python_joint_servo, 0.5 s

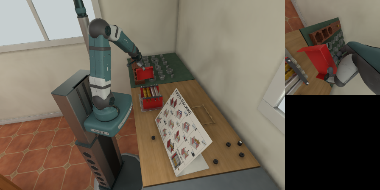R joints -84 11 123 6 -46, 123 505 262, 45 16 -88, -50 86 -10, 10, tips 18 29 107, 18 64 108, 6 45 63. Torso joints 730. Base. Camera 494 -523 865, -29 73 -62, 95 31 -8
arm.servo_j([-1.473, 0.187, 2.139, 0.110, -0.809])
arm.gripper.move(0.010)
arm.move_thumb(0.018, 0.029, 0.107)
arm.move_index(0.018, 0.064, 0.108)
arm.move_middle(0.006, 0.045, 0.063)
torso.move(0.730)
base.move(0.000, 0.000, 0.000)

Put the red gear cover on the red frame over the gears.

arm.servo_j([-1.461, 0.465, 2.062, -0.096, -0.813])
arm.gripper.move(0.000)
arm.move_thumb(0.017, 0.034, 0.104)
arm.move_index(0.019, 0.054, 0.103)
